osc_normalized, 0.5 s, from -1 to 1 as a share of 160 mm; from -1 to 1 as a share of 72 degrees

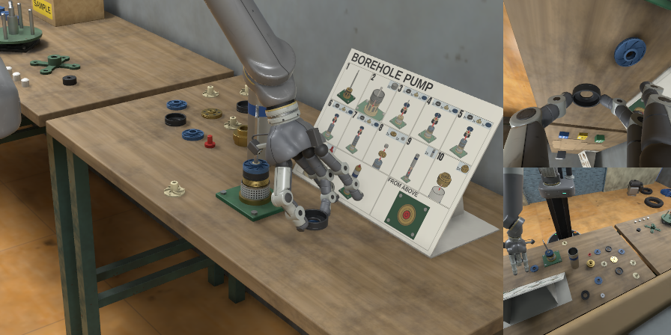R 636 -268 79, 18 -37 -91, 90 43 0, 48, tips 0 -38 175, 30 100 175, 0 33 178, -30 99 175. Base. Camera -6 -1420 806, 37 82 -44, 92 -40 2

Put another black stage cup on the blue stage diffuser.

[-0.070, 0.419, 0.537, -0.005, -0.002, 0.000, 0.57, 0.000, 0.000, 0.000, 0.000, 0.000, 0.000, 0.000, 0.000, 0.000, 0.000, -0.008, 0.004, 0.000, 0.000, 0.000]
